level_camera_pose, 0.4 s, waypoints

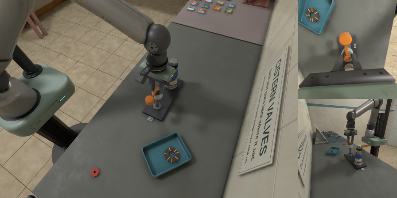R 10 497 376, 1 100 0, -87 0 49, 28. Camera 646, -4 83 55, 100 4 0
R503624344501600500413500549028

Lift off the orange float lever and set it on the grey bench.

R503622344500600500413500549000
